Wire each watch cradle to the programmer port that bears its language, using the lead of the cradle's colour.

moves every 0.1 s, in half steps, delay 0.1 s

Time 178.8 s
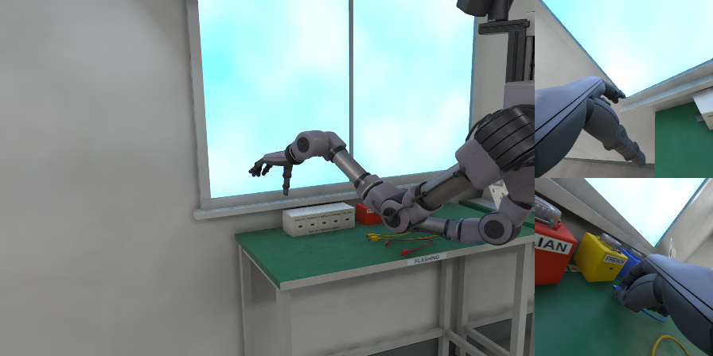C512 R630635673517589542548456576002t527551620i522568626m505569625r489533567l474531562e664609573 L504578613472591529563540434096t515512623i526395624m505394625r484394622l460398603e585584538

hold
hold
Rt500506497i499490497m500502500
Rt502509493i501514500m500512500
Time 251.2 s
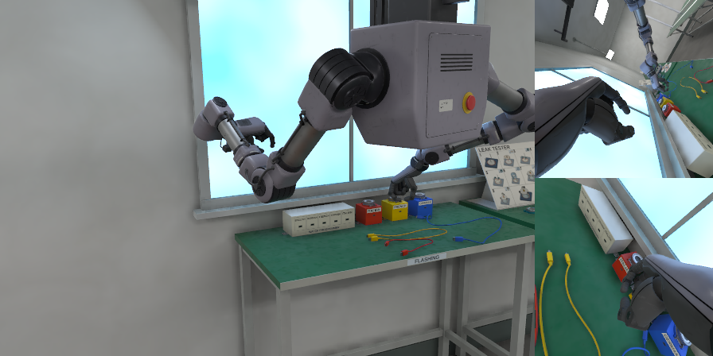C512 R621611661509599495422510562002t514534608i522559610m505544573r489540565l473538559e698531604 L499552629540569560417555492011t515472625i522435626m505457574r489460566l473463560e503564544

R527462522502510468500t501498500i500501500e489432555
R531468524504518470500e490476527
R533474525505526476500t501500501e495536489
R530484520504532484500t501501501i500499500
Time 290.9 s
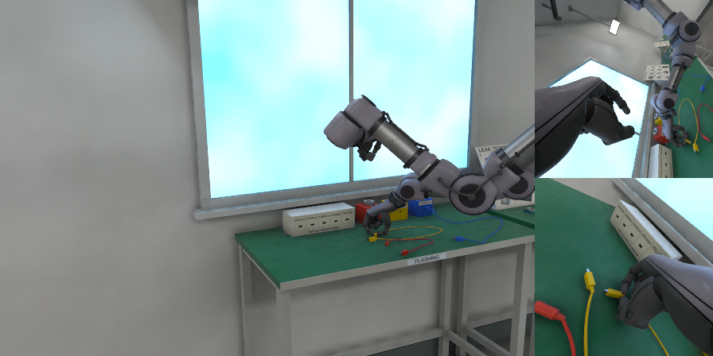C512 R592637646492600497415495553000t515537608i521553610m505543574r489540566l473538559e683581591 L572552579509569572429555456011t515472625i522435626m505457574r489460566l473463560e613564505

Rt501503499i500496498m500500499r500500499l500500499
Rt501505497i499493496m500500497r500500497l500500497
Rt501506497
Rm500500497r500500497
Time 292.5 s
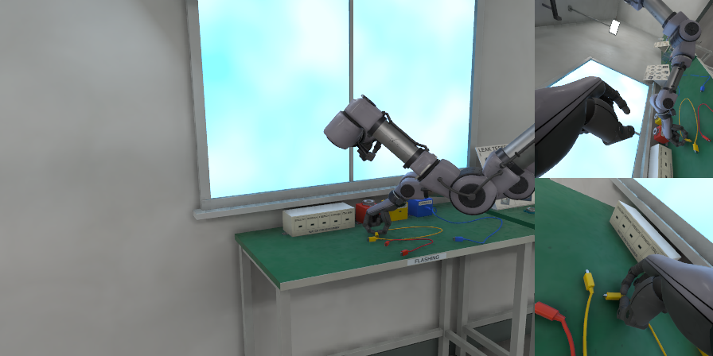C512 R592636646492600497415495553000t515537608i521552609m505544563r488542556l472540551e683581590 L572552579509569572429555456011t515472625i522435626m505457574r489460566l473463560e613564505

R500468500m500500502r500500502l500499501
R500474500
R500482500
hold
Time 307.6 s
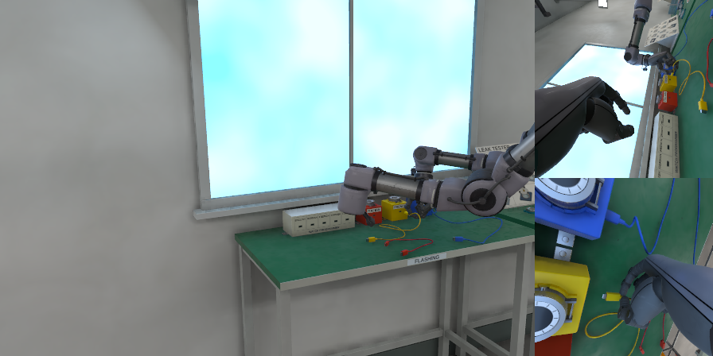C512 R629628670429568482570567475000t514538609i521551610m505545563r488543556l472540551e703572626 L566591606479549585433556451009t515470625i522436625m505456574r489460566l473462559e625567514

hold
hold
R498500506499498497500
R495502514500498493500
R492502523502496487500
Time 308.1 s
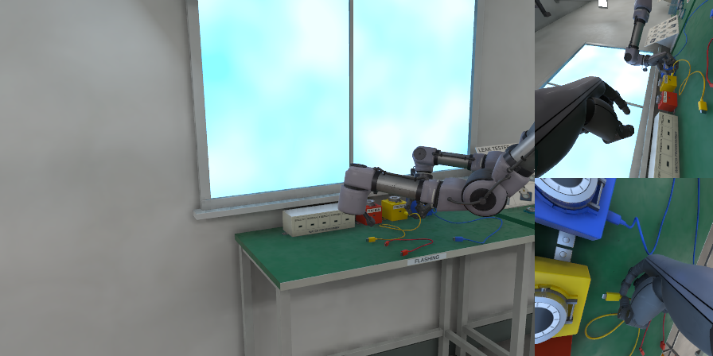C512 R629628670430569481571566475000t514538609i521551610m505545563r488543556l472540551e702572626 L566591606479549585433556451009t515470625i522436625m505456574r489460566l473462559e625567514

R490502525501494484500
R490502522502494487500t502508496
R493502517t502507497
R498502511
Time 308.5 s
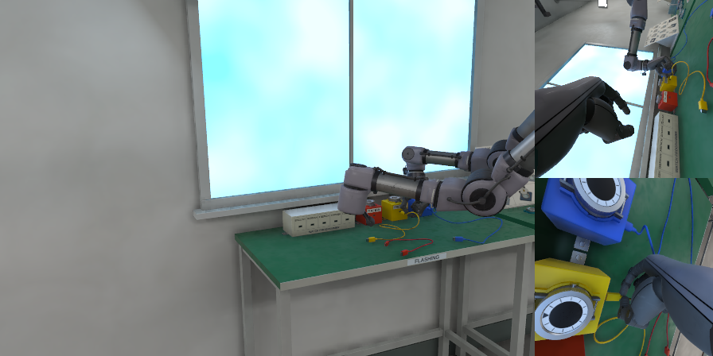C512 R628629675437575480578559479000t514538609i521551610m505545563r488543556l472540551e692568628 L565591606479549585433556451009t515470625i522436625m505456574r489460566l473462559e625567514

R500500507
R499500504
R498500506
R497498505
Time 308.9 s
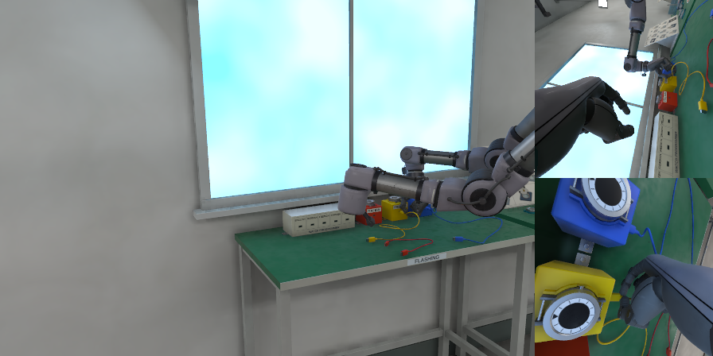C512 R628629676437575480578559479000t514538609i521551610m505545563r488543556l472540551e690567628 L566591606479549585433556451009t515470625i522436625m505456574r489460566l473462559e625567514

R496496507
Rt503508496i499492495
R498498506500500500500t503509495i499490494
Rt503511495i499489493
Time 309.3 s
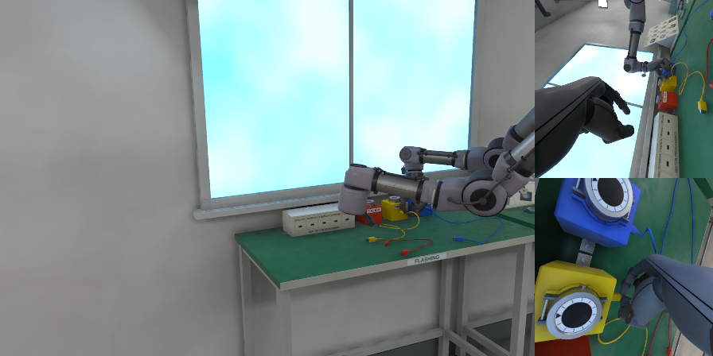C512 R627629677437575480578559479000t513538609i521551610m505545563r488543556l472540551e689567629 L566591606479549585433556451009t515470625i522436625m505456574r489460566l473462559e625567514

Rt504512494i499488492
R497498505t504514492i499486490
R494496508
R491494513
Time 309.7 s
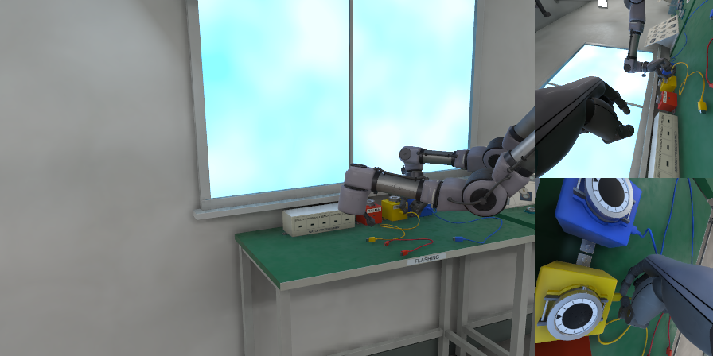C512 R627629677437575479578559478000t513539609i521551610m505545563r488543556l472540551e689566629 L566591606479549585433556451009t515470625i522436625m505456574r489460566l473462559e625567514

R490492518
R489492519
hold
hold
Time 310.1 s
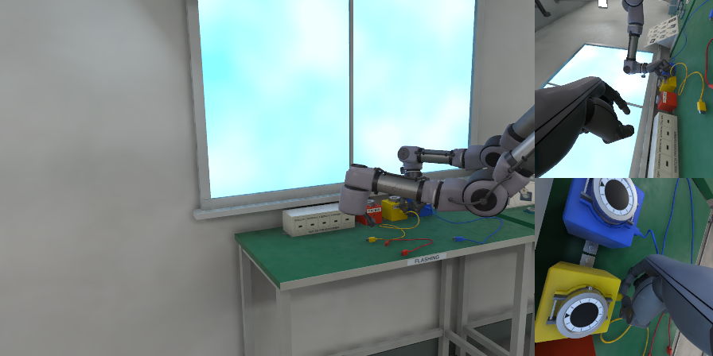C512 R627629678438575479578559478000t512540608i521551610m505545563r488543556l472540551e686565630 L566592606479549585433556451009t515470625i522436625m505456574r489460566l473462559e625567514

R498496503
R502500497
R502500497
hold
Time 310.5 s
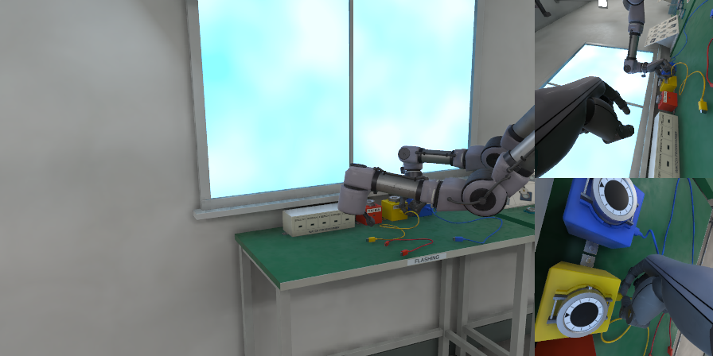C512 R627629678437575480578559479000t512540608i521551610m505545563r488543556l472540551e688566629 L565591607479549585433556451009t515470625i522436625m505456574r489460566l473462559e625567514

hold
Rt505512493i499488491
Rt504504496i500496495m500499505r500499504l500499503
Rt503496500i500506499m500501507r500499505l500499504 L501500498
Rt503493501i501509500m500499510r500497507l501497506
R501500498t503493501i501509501r500498507l500498506
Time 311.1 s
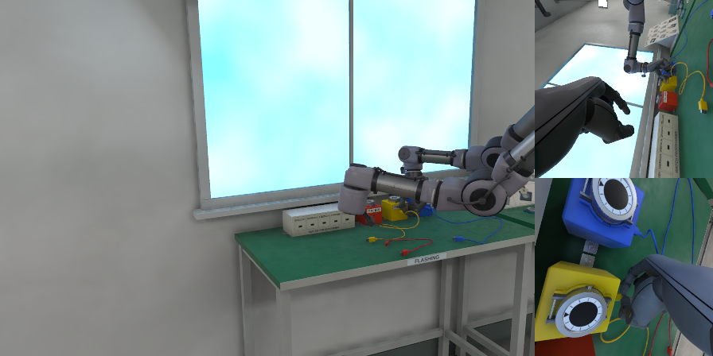C512 R627629678437575480578559479000t513538608i521553609m505544567r488542559l473539554e688566629 L566591606479549585433556451009t515470625i522436625m505456574r489460566l473462559e625567514

Rt501495500
Rt500499500i500501500
hold
hold
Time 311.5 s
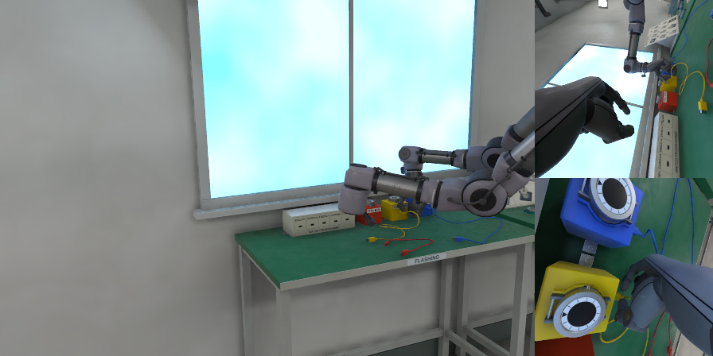C512 R627629678437575480578559479004t516532609i522561610m505543574r489540566l473537559e688566629 L566591606479549585433556451009t515470625i522436625m505456574r489460566l473462559e625568514

hold
R504496501
R511488502
R518480502500496500500
R519476501503492499500
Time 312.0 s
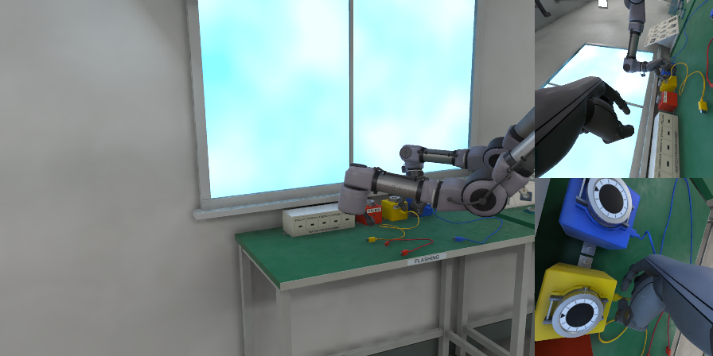C512 R628627678437575480578559479004t516532609i522560610m505543574r489540566l473537559e689566629 L566591606479549585433556451009t515470625i522436625m505456574r489460566l473462559e625568514

R512476496506484502500
R504478491511476502500
R496482485514470505500
R489488481514466505500
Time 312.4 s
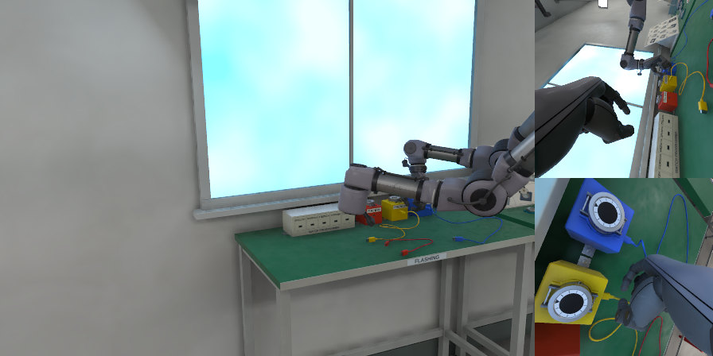C512 R630622677440576476579561493004t516532609i522560610m505543574r489540566l473537559e694568629 L566591606479549585433556451009t515470625i522436625m505456574r489460566l473462559e625568514

R486490481515464503500
R488490482517462504500
R488492482517464504500
R487492479517462504500
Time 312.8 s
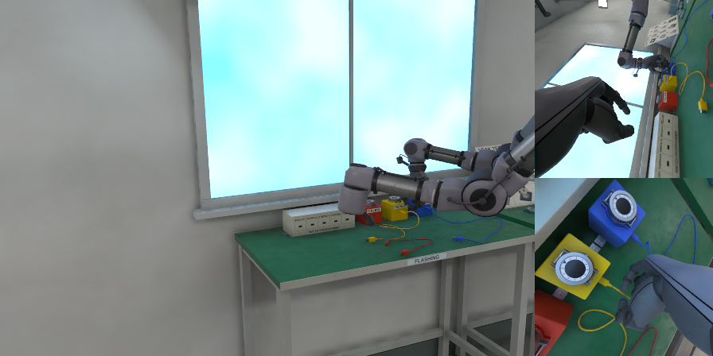C512 R628620673445577469576562520004t516532609i522560610m505543574r489540566l473537559e694571625 L566591606479549585433556451009t515470625i522436625m505456574r489460566l473462559e625568514

R486492481516464506500
R486494481516464506500
R488494482517464504500
R487496479517462504500
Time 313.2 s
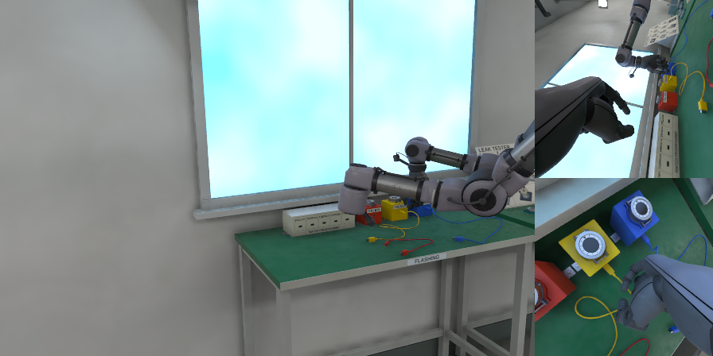C512 R626619669451579464565561546004t516532609i522560610m505543574r489540566l473537559e695574620 L566591606479549585433556451009t515470625i522436625m505456574r489460566l473462559e625568514

R487496479517464504500
R487496479515464503500
R486496481517464504500
R486498481516464506500
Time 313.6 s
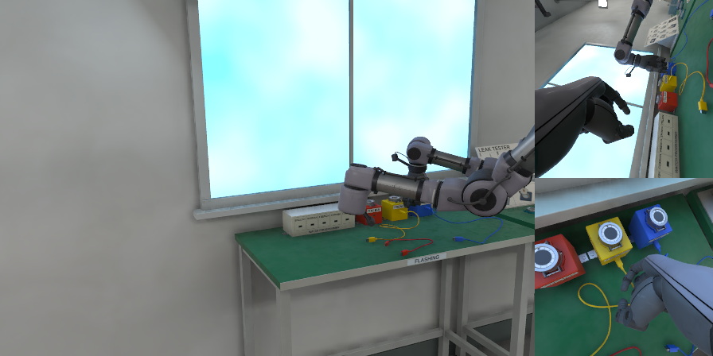C512 R623618664459583462548555568004t516532609i522560610m505543574r489540566l473537559e694577614 L566591606479549585433556451009t515470625i522436625m505456574r489460566l473462559e625568514

R487500479516462506500
R487500479515464503500
R487500479517464504500
R486500478517464504500
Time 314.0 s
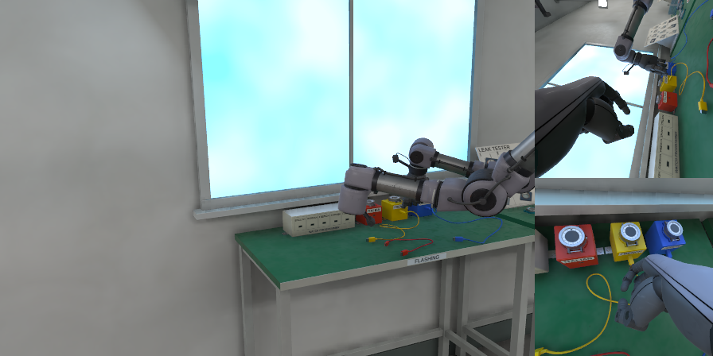C512 R621618660467586461526548584004t516532609i522560610m505543574r489540566l473537559e695580608 L566591606479549585433556451009t515470625i522436625m505456574r489460566l473462559e625568514

R487502479517462504500
R487504479516464506500
R487504479516464506500
R490504479515464503500
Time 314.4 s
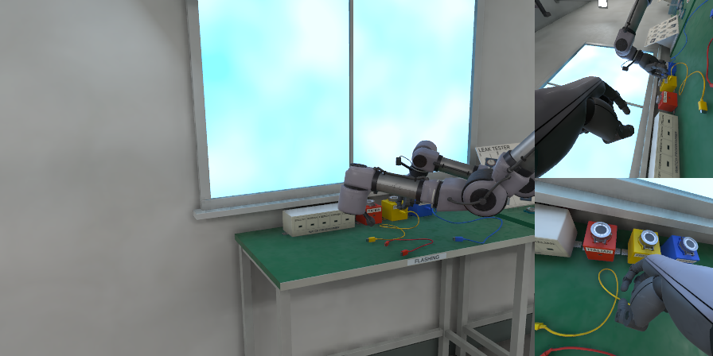C512 R619618656474589464501538593004t516532609i522560610m505543574r489540566l473537559e696582603 L566591606479549585433556451009t515470625i522436625m505456574r489460566l473462559e625568514

R488506478515464503500
R487506479516464506500
R487508479516464506500
R489508481517464504500
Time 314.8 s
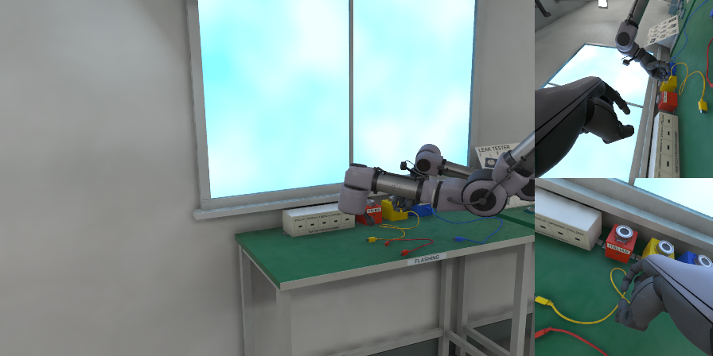C512 R616620652480593468475527593004t516532609i522560610m505543574r489540566l473537559e698583598 L566591606479549585433556451009t515470625i522436625m505456574r489460566l473462559e625568514

R489508481515466503500
R491508482512470503500
R493506486509478504500
R496504492506486502500
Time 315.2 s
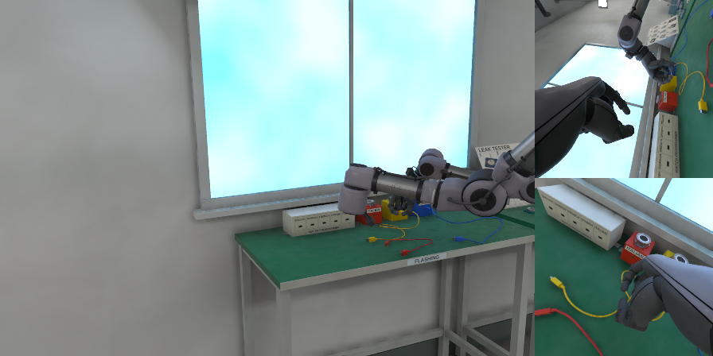C512 R614622648485595474454517587004t516532609i522560610m505543574r489540566l473537559e699585593 L566591606479549585433556451009t515470625i522436625m505456574r489460566l473462559e625568514

hold
R498502499502498501500
R500500500
hold
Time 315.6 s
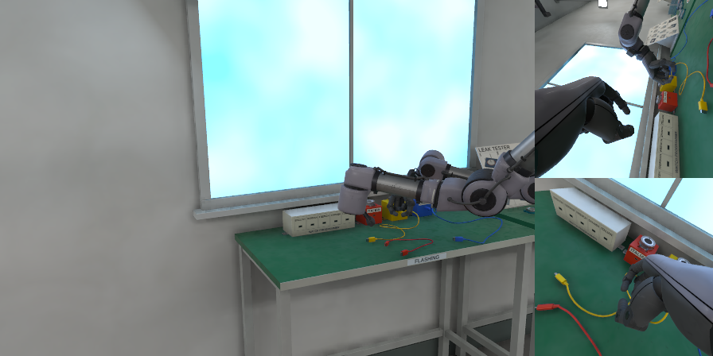C512 R614622648485596475450514585004t516532609i522560610m505543574r489540566l473537559e700585592 L566591606479549585433556451009t515470625i522436625m505456574r489460566l473462559e625568514

hold
hold
B503503500
B510513500
B520525500
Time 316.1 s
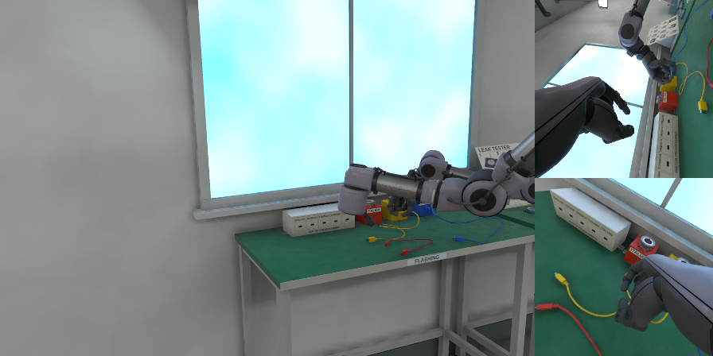C512 R614622647485596475450514585004t516532609i522560610m505543574r489540566l473537559e699585592 L565591606479549585433556451009t515470625i522436625m505456574r489460566l473462559e625568514

B530536500
B535542500
B534542500
B530537500
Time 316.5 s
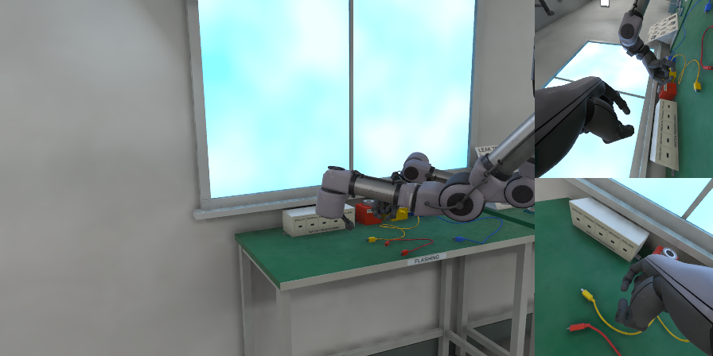C512 R595622639485596475450514585004t516532609i522560610m505543574r489540566l473537559e684585585 L547591598479549585433556451009t515470625i522436625m505456574r489460566l473462559e610568507

B522526500
B511514500
hold
hold
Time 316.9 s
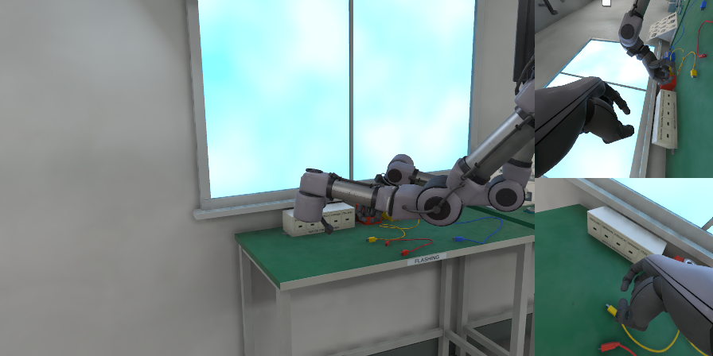C512 R583622633485596475450514585004t516532609i522560610m505543574r489540566l473537559e670585578 L535591592479549585433556451009t515470625i522436625m505456574r489460566l473462559e595568500

hold
hold
hold
hold
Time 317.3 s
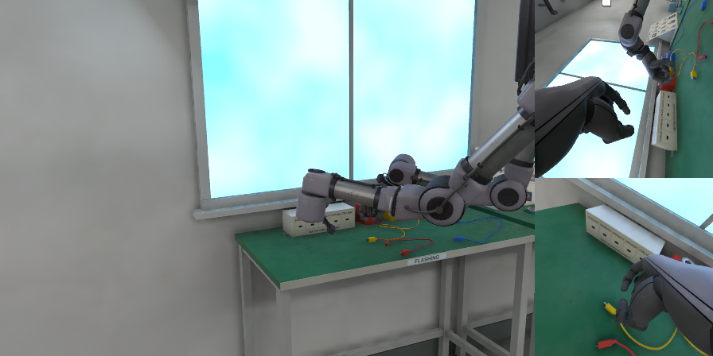C512 R585622634485596475450514585004t516532609i522560610m505543574r489540566l473537559e671585578 L537591593479549585433556451009t515470625i522436625m505456574r489460566l473462559e596568500

hold
hold
R504500498501498498500
R510502492504494498500
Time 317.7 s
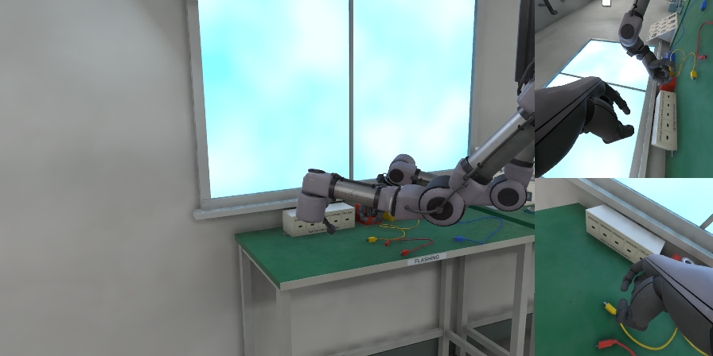C512 R585622634485596475450514585004t516532609i522560610m505543574r489540566l473537559e671585578 L537591593479549585433556451009t515470625i522436625m505456574r489460566l473462559e596568500

R521504487509488494500
R527510482513482492500
R535516477514478490500
R540524474515476488500
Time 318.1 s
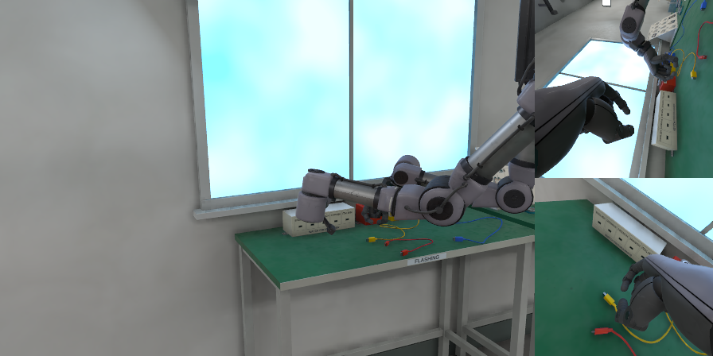C512 R590623631492598481442511581004t516532609i522560610m505543574r489540566l473537559e674586575 L537591593479549585433556451009t515470625i522436625m505456574r489460566l473462559e596568500

R538530475515478488500
R531530480514480490500
R522524486509484494500
R516516491505490496500
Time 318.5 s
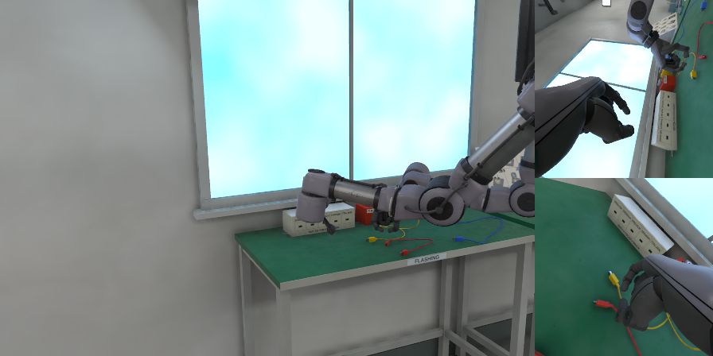C512 R597629627502600491431508572004t516532609i522560610m505543574r489540566l473537559e680587569 L537591592479549585433556451009t515470625i522436625m505456574r489460566l473462559e596568500

R508510496
hold
hold
hold
R499504497502502504500
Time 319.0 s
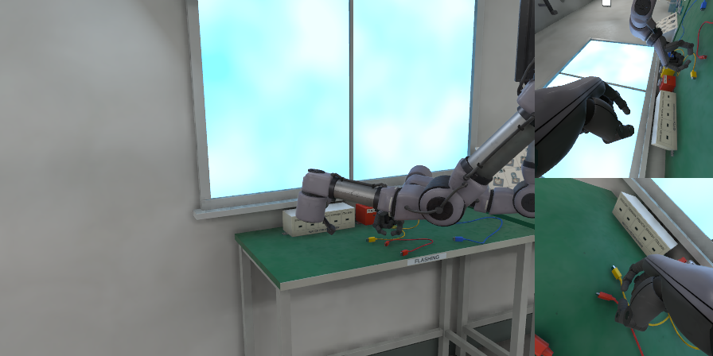C512 R599631626503600492429508570004t516532609i522560610m505543574r489540566l473537559e682587567 L537591592479549585433556451009t515470625i522436625m505456574r489460566l473462559e596568500

R500510493506504506500
R499520490506506509500
R498526492506506509500
R499524494
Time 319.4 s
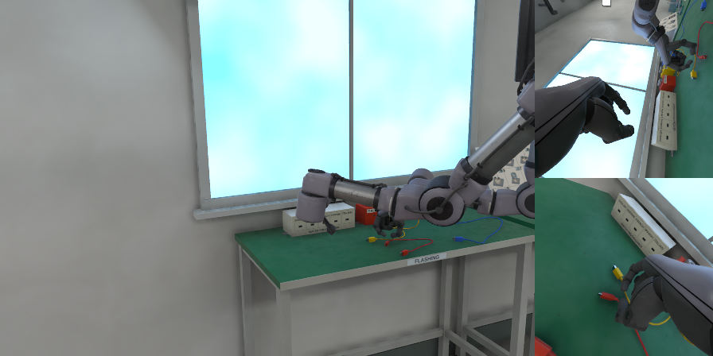C512 R598633625499600495430503572004t516532609i522560610m505543574r489540566l473537559e683587564 L537591592479549585433556451009t515470625i522436625m505456574r489460566l473462559e596568500

R499518497502502504500
R500512500
R500508500500500500500
hold
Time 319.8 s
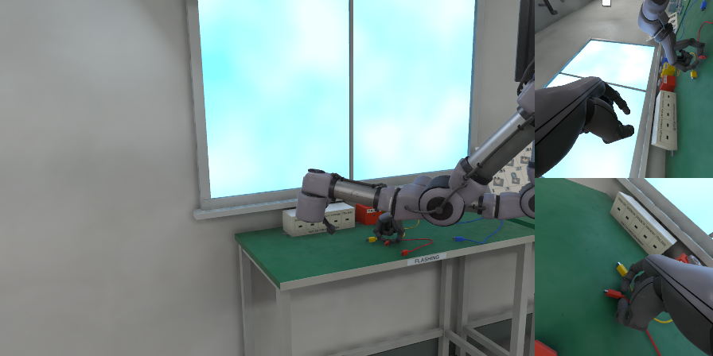C512 R598637624496600497432499573004t516532609i522560610m505543574r489540566l473537559e684587562 L537591593479549585433556451009t515470625i522436625m505456574r489460566l473462559e596568500

hold
hold
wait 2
Rt500503500i500498500
Rt500506500i500495500
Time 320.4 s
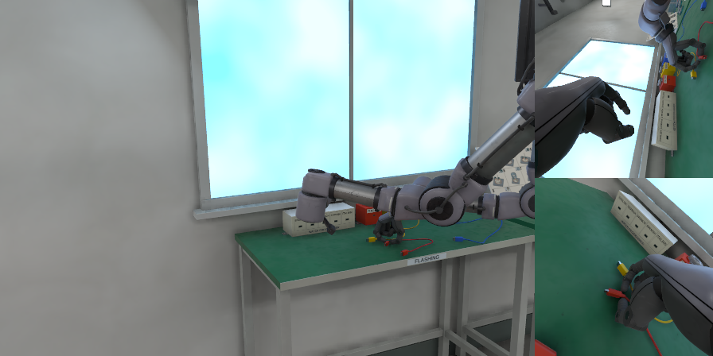C512 R598637624496600497432500573004t516533609i522560610m505543574r489540566l473537559e684587562 L537591593479549585433556451009t515470625i522436625m505456574r489460566l473462559e596568500

Ri500495500
Ri500495500
Rt500503500i500495500
Rt500503499i500500499
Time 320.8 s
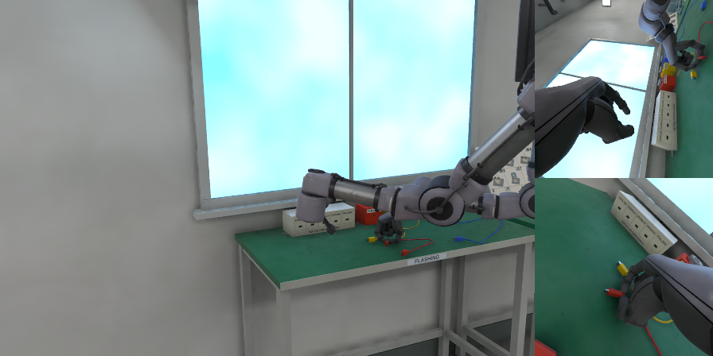C512 R598637624496600497432500573000t516538609i522555610m505543574r489540566l473537559e684587562 L537591593479549585433556451009t515470625i522436625m505456574r489460566l473462559e596568500

Rt500502498i500497498
Rt501505497i500494497m500500498r500501498l500501498
Rt501506497i499492497m500500497r500500497l500500497
Rm500500497r500500497
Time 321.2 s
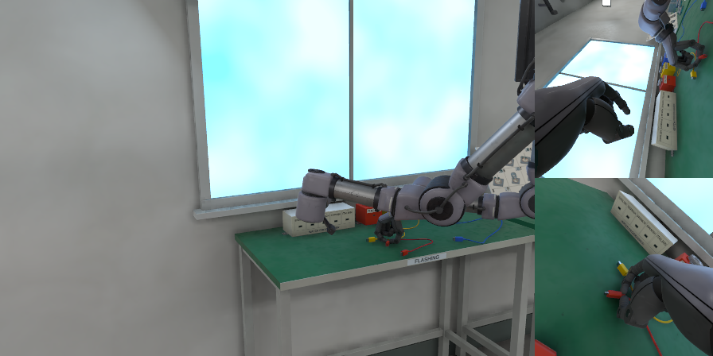C512 R598637624496600497432500573000t515538608i521553610m505543573r489540565l473538558e684587562 L537591593479549585433556451009t515470625i522436625m505456574r489460566l473462559e596568500

Rm500500497r500500497l500500498
Rm500500497r500500497l500500498
Rt501504498i499496498m500500497r500500497l500500498
Rm500500497r500500497l500500498
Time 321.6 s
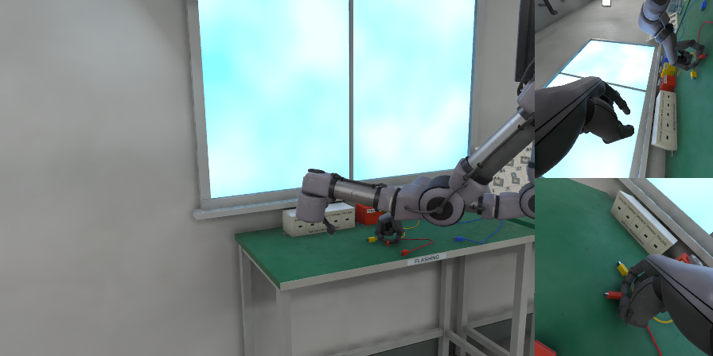C512 R598637624496600497432500573000t515538609i521553610m505543569r489540561l473537555e684587562 L537591593479549585433556451009t515470625i522436625m505456574r489460566l473462559e596568500

hold
Rt502506497i500495497m500501498r500501498l500501499
hold
Ri500494497m500501498r500501498l500501498
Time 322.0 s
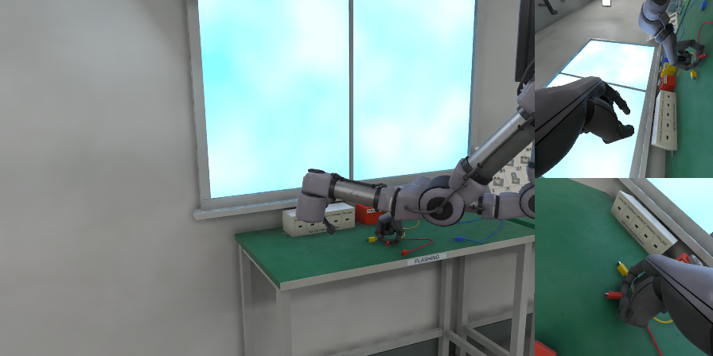C512 R598637624496600497432500573000t515538609i521553610m505544566r488541558l473538554e684587562 L537591593479549585433556451009t515470625i522436625m505456574r489460566l473462559e596568500

hold
Rt501505498i500496498r500501500l500501499
R503500499
Rm500500501r500500501l500500501
hold
